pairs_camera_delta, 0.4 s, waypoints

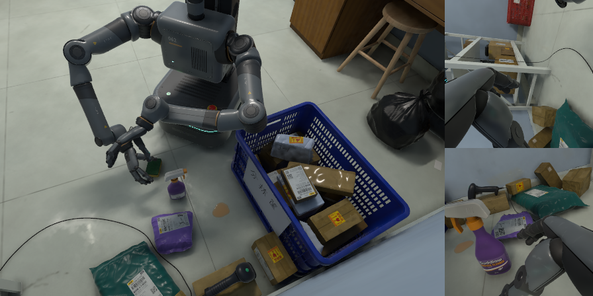R -322 98 1178, 72 42 56, -5 83 -56, 96, tips 17 -9 123, 29 104 124, 6 105 125, -18 104 121. L -336 49 944, 3 98 19, 94 -9 33, 96, tips 17 18 118, 30 -110 122, 6 -113 121, -19 -113 117. Camera 1186, 5 -55 -83

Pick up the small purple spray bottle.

R: position x=+16 y=+48 z=-8 rotation rx=+0.2 ry=+8.4 rz=-9.1 grip=-13 thumb thumb_x=+0 thumb_y=+10 thumb_z=+1 index index_x=-1 index_y=-8 index_z=+1 middle middle_x=+0 middle_y=-6 middle_z=+0 ring ring_x=+0 ring_y=-7 ring_z=+0 | L: position x=+0 y=+0 z=+0 thumb thumb_x=+0 thumb_y=+0 thumb_z=-1 index index_x=+0 index_y=-3 index_z=-2 middle middle_x=+0 middle_y=+1 middle_z=+0 ring ring_x=+0 ring_y=+0 ring_z=+0
